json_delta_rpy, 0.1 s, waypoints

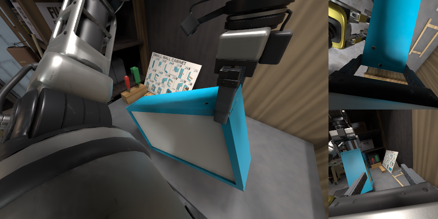R 462 -116 343, 13 99 0, 99 -13 1, 96. L 308 110 400, 4 -17 -98, 98 21 0, 105. Base. Head 50 44. Camera 93 63 542, 46 55 -70, 77 -64 0

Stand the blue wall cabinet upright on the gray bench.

{"right": {"position": {"x": -0.9, "y": -0.2, "z": 0.3}, "rotation": {"roll": 0.0, "pitch": 0.2, "yaw": 0.1}}, "left": {"position": {"x": -4.2, "y": 4.3, "z": 40.7}, "rotation": {"roll": -10.9, "pitch": -2.7, "yaw": 0.2}, "grip": 0.86}, "head": {"pan": -0.4, "tilt": 0.0}}
